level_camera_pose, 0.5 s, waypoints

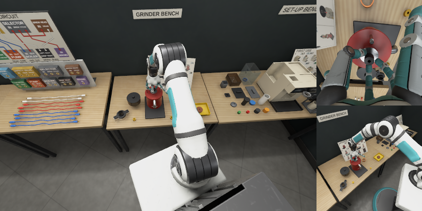R -34 806 727, 0 100 0, -70 0 -71, 32, tips 0 -25 147, 112 -36 130, 14 19 147, -14 18 146, -110 -36 131. Base. Camera 1007, 0 82 58, 100 0 0
R492702432500600500430500429032t500500500i500500500m500500500r500500500l500500500 B500500500

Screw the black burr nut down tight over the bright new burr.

R491702432500600499497499400023t500505500i502500498m497496500r503497500l498499498
